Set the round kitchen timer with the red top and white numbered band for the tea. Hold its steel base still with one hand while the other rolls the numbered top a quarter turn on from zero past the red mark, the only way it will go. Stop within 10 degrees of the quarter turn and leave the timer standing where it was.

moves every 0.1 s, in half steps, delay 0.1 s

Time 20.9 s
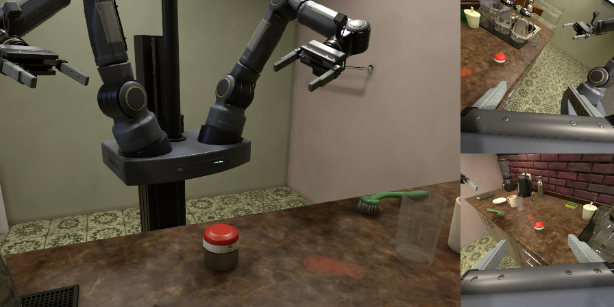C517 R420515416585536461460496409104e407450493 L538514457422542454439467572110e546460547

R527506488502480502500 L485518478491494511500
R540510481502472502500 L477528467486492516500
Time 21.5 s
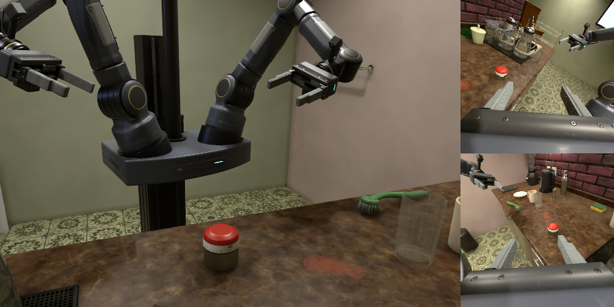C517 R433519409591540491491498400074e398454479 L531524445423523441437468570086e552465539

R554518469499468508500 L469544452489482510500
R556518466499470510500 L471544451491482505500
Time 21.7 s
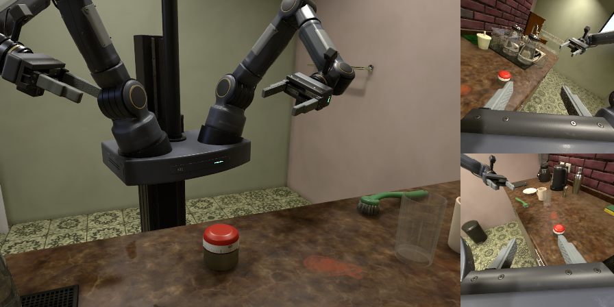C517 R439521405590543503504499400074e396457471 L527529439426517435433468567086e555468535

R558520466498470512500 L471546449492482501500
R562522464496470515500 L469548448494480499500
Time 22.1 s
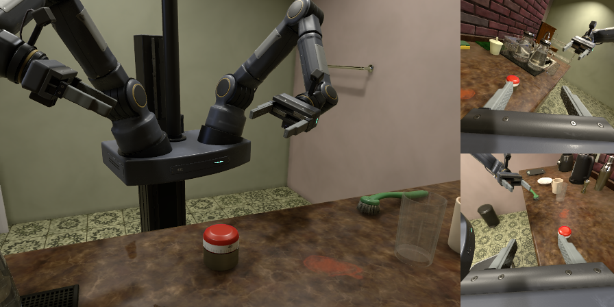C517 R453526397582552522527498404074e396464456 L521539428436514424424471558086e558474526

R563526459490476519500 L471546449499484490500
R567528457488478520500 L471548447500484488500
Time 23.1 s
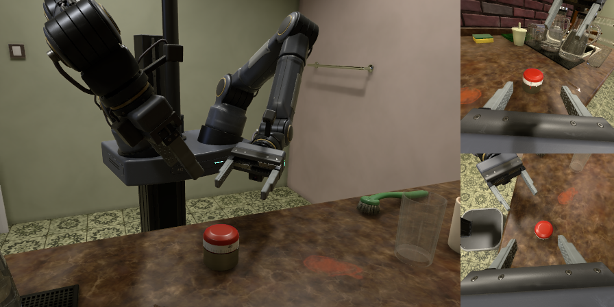C517 R488547373544586528558496419074e428485427 L506565397464531412407494537086e544486496

R531540494492494519500 L485520464502492488500
R518526502496496513500 L491512477501496494500
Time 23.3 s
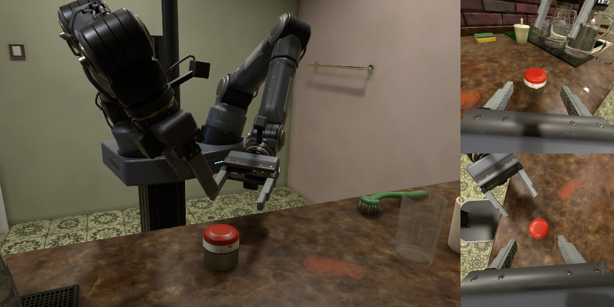C517 R492552372536589526561499421074e434488426 L504568393468533411406499534086e539487492

R507514505 L494504489499498496500
R503504504
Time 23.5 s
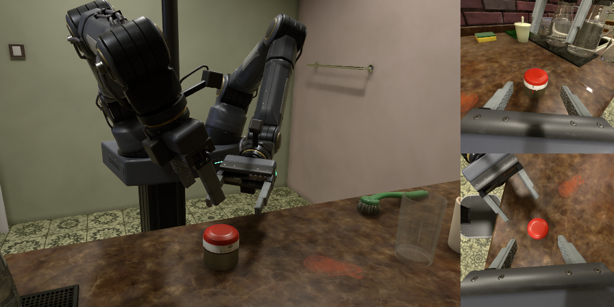C517 R493554372533591526561500421074e436489426 L504569391469534411406500533086e538488491

R500498502500500500500
hold
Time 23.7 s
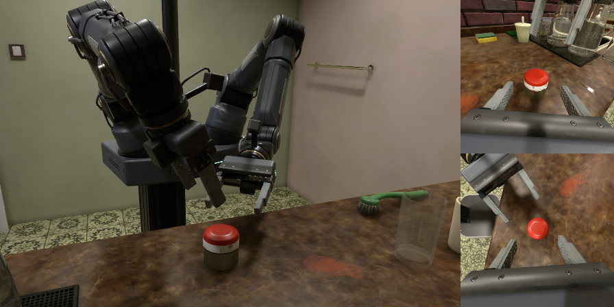C517 R492554372533591526561500421074e436489426 L503569391469534411406501533086e537488490

R501498504
hold
L501498504
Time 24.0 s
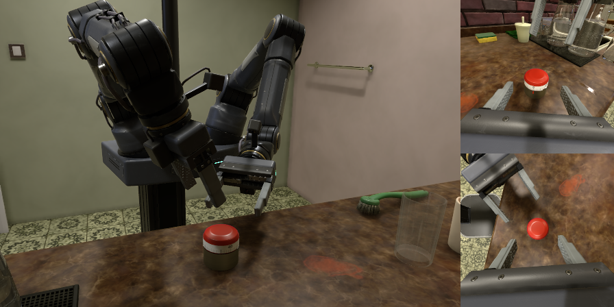C517 R493554372533591526561500421074e436489426 L503569391469534411406500533086e537488490

hold
L501496504
L501496504
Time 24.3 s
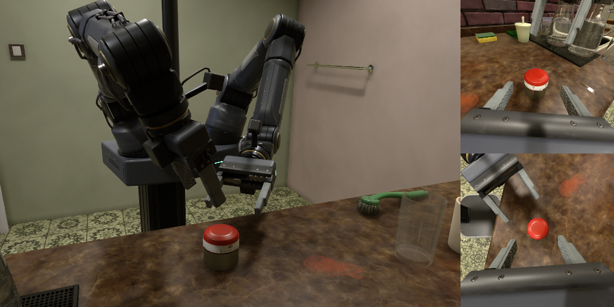C517 R493554372533591526561500421074e436489426 L504569391469534411406500533086e537488491

L501498504
hold
R501500504 L500502500
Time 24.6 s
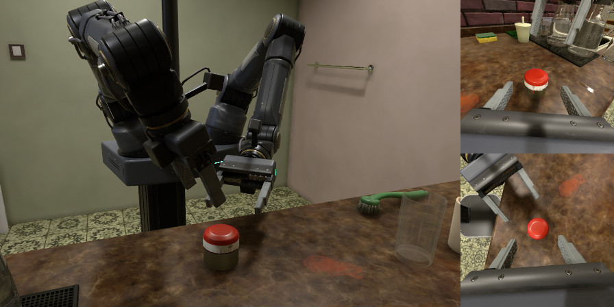C517 R492554372533591526561500421074e436489426 L504569391469534411406500533086e537488491

R503506506 L496514488
R507514507 L491528475
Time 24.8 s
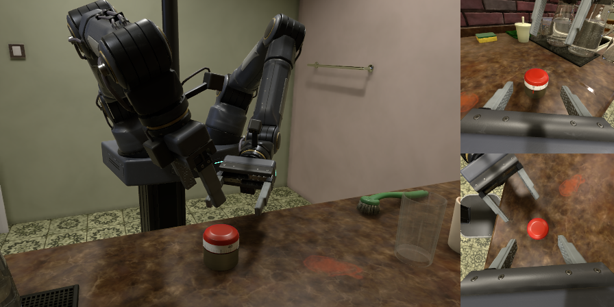C517 R493554373534591526561500421074e436489426 L503569391469534411406500533086e537489489

R511524511 L485542460
R516534514 L483550450
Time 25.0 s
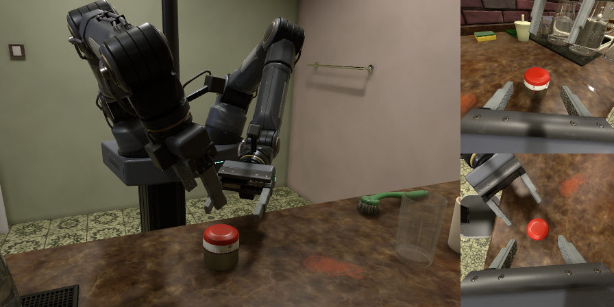C517 R493556373533591526561500421074e436490426 L502573387469534411406500533086e536494486

R518546518 L484546452
R520554517 L487534463
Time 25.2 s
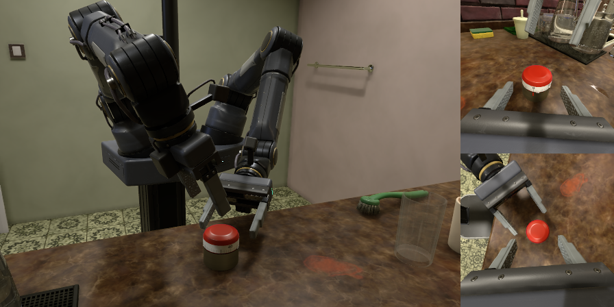C517 R495561374533591526561500421074e437490425 L500579381469534411406500533086e534501481

R518550518 L491518477502498502500
R514542514 L496508486502498502460
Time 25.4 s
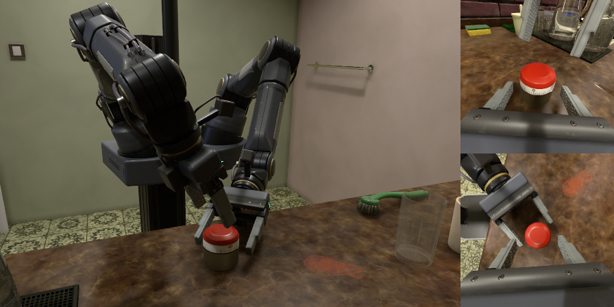C517 R498567376533591526561500421074e438492425 L499583377469534411406500533086e532504480

R510532511 L499502496500500500460
R507528509e501516492 L500500502500500500460
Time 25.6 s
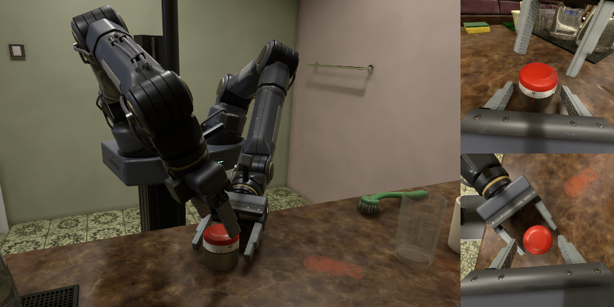C517 R499571377533591526561500421074e438493424 L499583376469535411405499532086e532505479

R505518505
R503508506 L498498502498500500460
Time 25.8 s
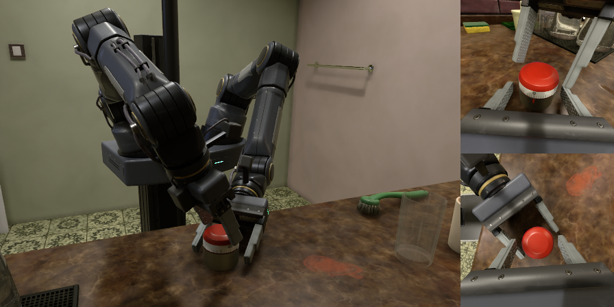C517 R500574378534591526561500421074e438494424 L499583376469535411405499532075e532505479

R501502504 L500498502498500498460
L501500504500500500490
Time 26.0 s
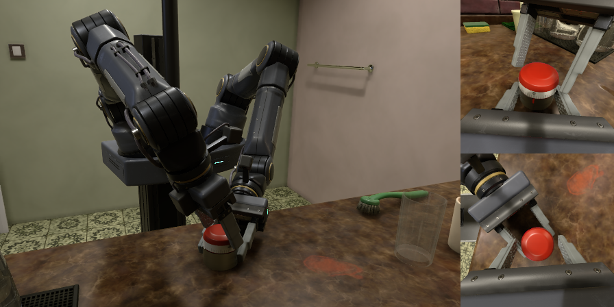C517 R500575378533591526561500421074e438494424 L498583376469534411405500532061e532505479

L501500504500500500490
R500498502500500500460 L501500504500500500490
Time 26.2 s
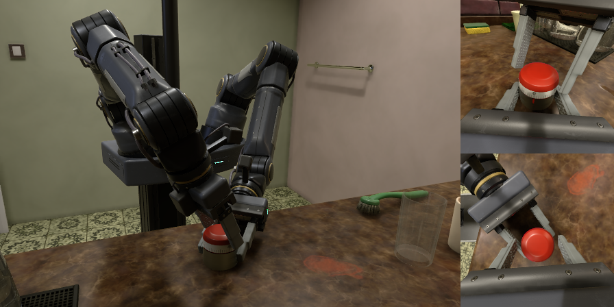C517 R500575378534591526561500421074e438494423 L498583376469534411405499532061e532505479

R501498504500500500460
R501498504500500500460
hold
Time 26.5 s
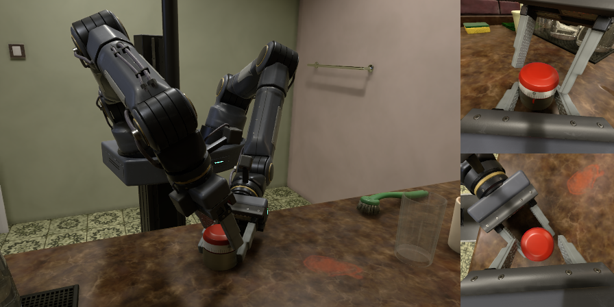C517 R500575378534591526561500421074e438494423 L498583376469534411405499532061e532505479

hold
R500498502500500500460
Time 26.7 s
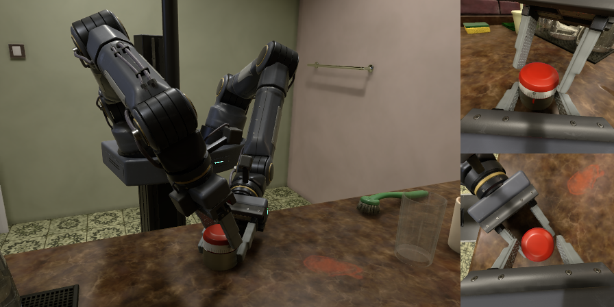C517 R500575378534591526561500421061e438494423 L498583376469534411405499532061e532505479

R501498504500500500490
R501498504500500500490
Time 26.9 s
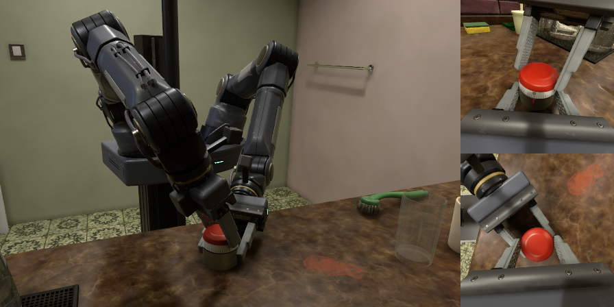C517 R500575378534590526561500421060e438494423 L498583376469534411405499532061e532505479

R501498504500500500490
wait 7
R501496506
hold
hold
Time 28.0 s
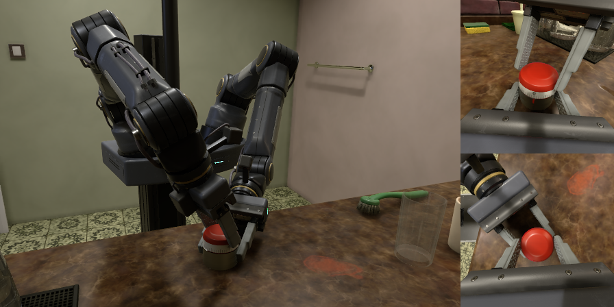C517 R500575378534591526561500421060e438494424 L498583376469534411405499533061e532505479

hold
R501496504500506500500
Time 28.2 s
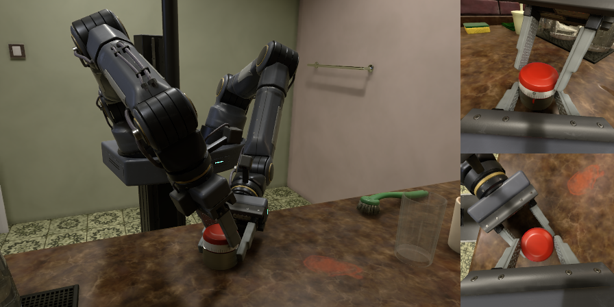C517 R500575378534591526561500421060e438494424 L498583376469534411405499533061e532505479

R501496504500514500500
R503496504500526500500
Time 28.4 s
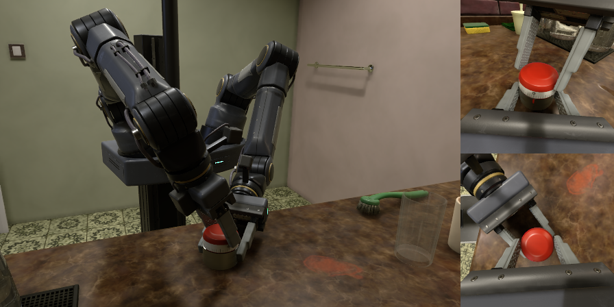C517 R500575378535591524557500418060e437493424 L498583376469534411406500533061e532505479

R503496504500534500500
R503496504500536500500
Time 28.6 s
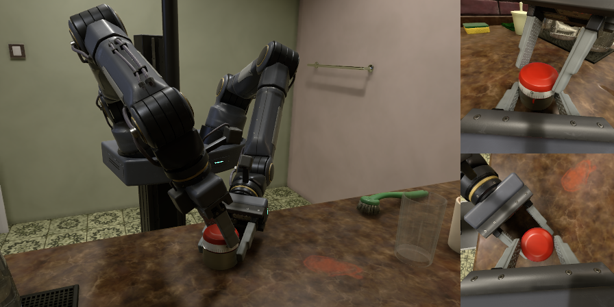C517 R500575378538591520547500412060e436490425 L498583376469534411406500533061e532505479

R502496502500536500500
R502496502500538500500 L500500500
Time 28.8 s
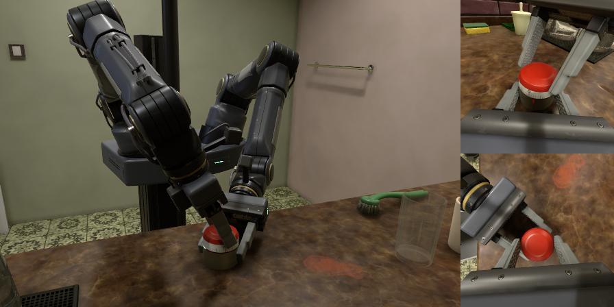C517 R500575378540591515535500406060e435487427 L498583376469534411406499533061e532505479

R502496502500538500500
R500496502500538500500
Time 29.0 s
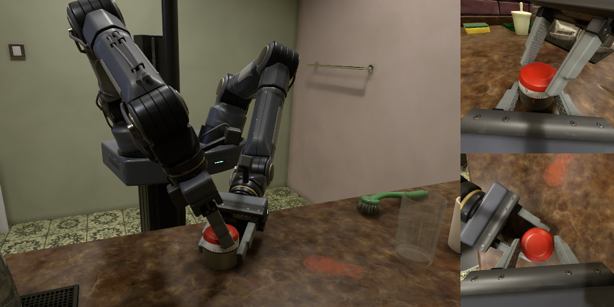C517 R500575378542591509521500402060e435485429 L498583376469534411406499533061e532505479

R500496502500538500500
R500496502500538502500
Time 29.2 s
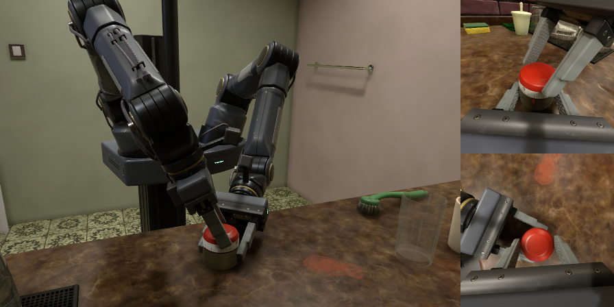C517 R500575377543590503507499400060e435482431 L498583376469534411406499533061e532505479

R500496502500538502500
R500496502500538500500
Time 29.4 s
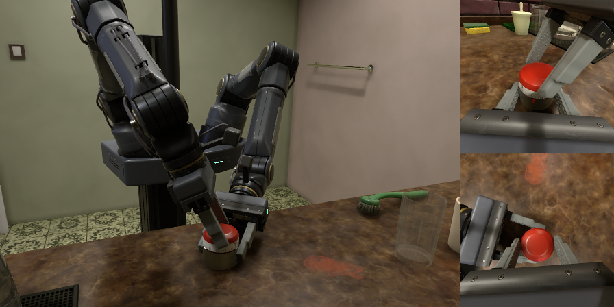C517 R500575377542591497493499400060e436479433 L498583376469534411406499533061e532506479

R500496502502536500500
R500496502502536500500
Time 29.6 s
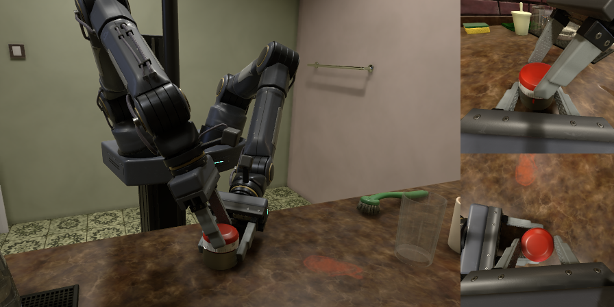C517 R500575377541591491480500402060e437478435 L498583376469534411406499533061e532505479

R500496502500538500500
R501496504500538500500
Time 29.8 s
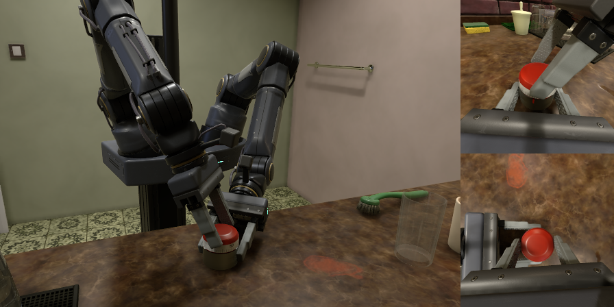C517 R500575377540591485466500406060e439476437 L498583376469534411406499533061e532505479

R501496504500536500500
R500496502500536500500
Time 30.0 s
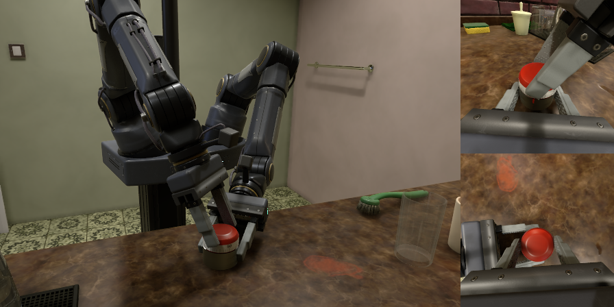C517 R500575377538590480454500411060e442474440 L498583376469534411406499533061e532505479

R500496502502538500500
R500496502502538500500
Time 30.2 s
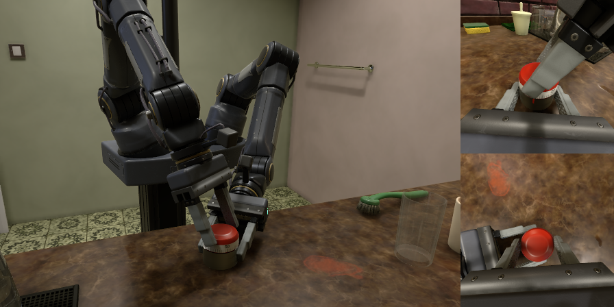C517 R500575377535591475442500419060e446473443 L498583376469534411405499533061e532505479

R501496504500538500500
R501496504500534500500
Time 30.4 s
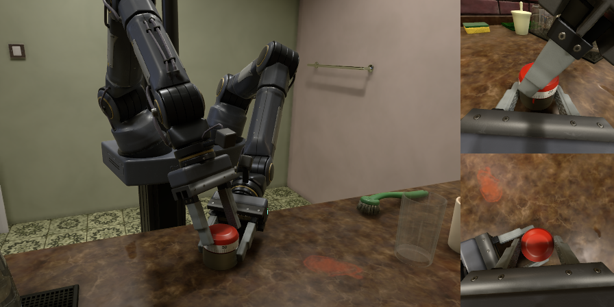C517 R500575376531590471431500428060e450472446 L498583376469534411405499533061e532505479

R501496504500528500500e548500530
R501496504500520500500
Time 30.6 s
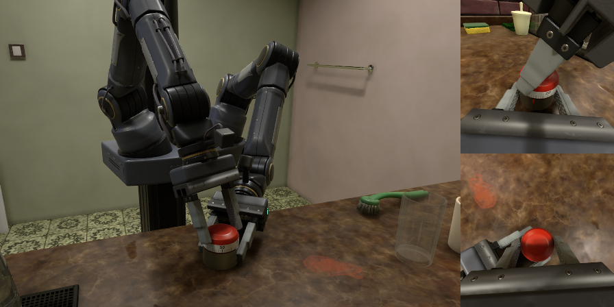C517 R500575376528590468424500435060e455471449 L498583376469534411406499533061e532505479

R501496504500512500500
R501496504500506500500
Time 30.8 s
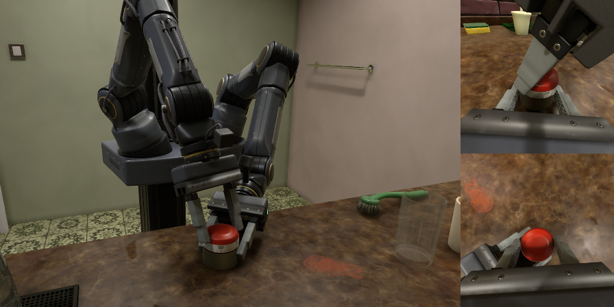C517 R500575376526590466421500439060e457471450 L498583376469534411406499533061e532505479

hold
hold
